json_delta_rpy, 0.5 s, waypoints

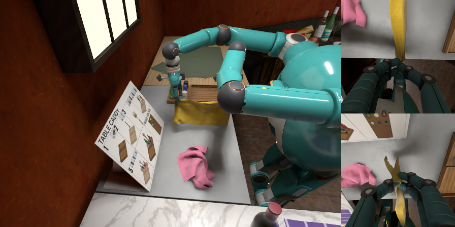R 560 -69 190, -12 1 -99, -1 -100 -1, 0, tips 0 -6 145, 12 7 145, -12 5 146. L 322 -71 189, -1 1 -100, -3 -100 -1, 0, tips 0 8 145, 12 -4 146, -12 -4 147. Base. Camera 484 718 711, 11 -78 -61, -99 -11 -4

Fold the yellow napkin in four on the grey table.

{"right": {"position": {"x": 0.7, "y": 0.7, "z": -2.1}, "thumb": {"thumb_x": 0.0, "thumb_y": 13.6, "thumb_z": -7.0}, "index": {"index_x": 0.0, "index_y": -6.6, "index_z": -2.9}, "middle": {"middle_x": 0.0, "middle_y": -11.2, "middle_z": -5.2}}, "left": {"position": {"x": 0.7, "y": 0.7, "z": -2.1}, "grip": 0.01, "thumb": {"thumb_x": 0.0, "thumb_y": -14.7, "thumb_z": -7.4}, "index": {"index_x": 0.0, "index_y": 10.9, "index_z": -5.4}, "middle": {"middle_x": 0.0, "middle_y": 11.8, "middle_z": -5.5}}, "base": {"forward": 0.7, "left": -0.2, "turn_left": 0.0}}
